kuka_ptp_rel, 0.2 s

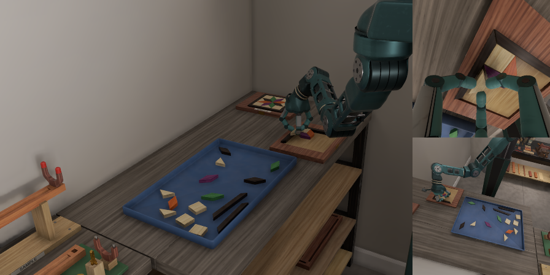R joints 52 39 73 31 -85 132, 458 -391 35, 0 0 -100, -100 -1 0, 20, tips 0 -19 136, 15 9 136, -16 9 136. Torso joints 664. Base. Camera -191 1090 791, 53 -73 -43, -82 -57 -5

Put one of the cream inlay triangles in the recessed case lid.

PTP_REL {A1 0.11, A2 0.06, A3 -0.20, A4 0.07, A5 0.07, A6 -0.15}
GRIP(17.9)
